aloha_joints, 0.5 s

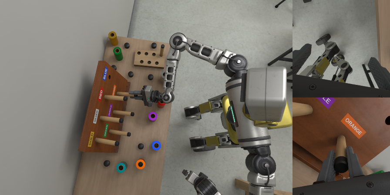R joints 80 41 -106 113 1 -86 51, 561 -200 158, 91 -27 -30, 9 -60 79, 21. L joints 84 79 -77 136 95 -96 104, 300 280 181, 0 0 -100, 73 -68 0, 110. Torso joints 408. Base. Camera 512 80 1228, -3 -23 -97, -99 13 0
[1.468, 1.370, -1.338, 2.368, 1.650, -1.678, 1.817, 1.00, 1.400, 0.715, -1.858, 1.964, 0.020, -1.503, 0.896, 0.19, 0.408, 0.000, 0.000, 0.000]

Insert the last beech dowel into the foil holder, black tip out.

[1.468, 1.370, -1.339, 2.368, 1.650, -1.678, 1.817, 1.00, 1.401, 0.715, -1.859, 1.962, 0.021, -1.501, 0.896, 0.38, 0.408, 0.000, 0.000, 0.000]
